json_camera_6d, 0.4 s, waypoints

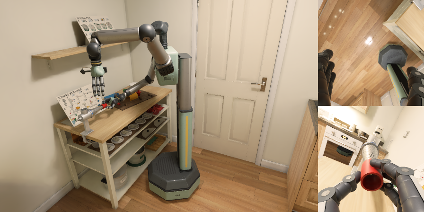R -495 -5 1813, -51 35 -79, -75 -62 21, 32, tips 0 -25 144, 23 7 146, 0 25 146, -23 12 146. L -352 -102 1200, 5 90 42, -10 -42 90, 126, tips 0 76 145, 23 -74 147, 0 -74 147, -23 -74 147. Base. Camera 886, -5 -91 -42
{"right": {"position": [-0.495, -0.005, 1.813], "rotation": [0.418, -0.699, -0.580, -0.752, -0.624, 0.210], "gripper": 0.032, "thumb": [0.000, -0.025, 0.144], "index": [0.023, 0.007, 0.146], "middle": [0.000, 0.025, 0.146], "ring": [-0.023, 0.012, 0.146]}, "left": {"position": [-0.352, -0.102, 1.200], "rotation": [-0.994, 0.085, -0.067, -0.096, -0.418, 0.903], "gripper": 0.126, "thumb": [0.000, 0.076, 0.145], "index": [0.023, -0.074, 0.147], "middle": [0.000, -0.074, 0.147], "ring": [-0.023, -0.074, 0.147]}, "base": [0.000, 0.000, 0.000]}

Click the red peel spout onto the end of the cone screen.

{"right": {"position": [-0.499, -0.001, 1.806], "rotation": [0.418, -0.699, -0.580, -0.752, -0.624, 0.210], "gripper": 0.017, "thumb": [0.000, -0.005, 0.137], "index": [0.023, -0.002, 0.142], "middle": [0.000, 0.012, 0.142], "ring": [-0.023, 0.002, 0.142]}, "left": {"position": [-0.352, -0.102, 1.200], "rotation": [-0.994, 0.085, -0.067, -0.096, -0.417, 0.904], "gripper": 0.126, "thumb": [0.000, 0.076, 0.145], "index": [0.023, -0.074, 0.147], "middle": [0.000, -0.074, 0.147], "ring": [-0.023, -0.074, 0.147]}, "base": [0.000, 0.000, 0.000]}
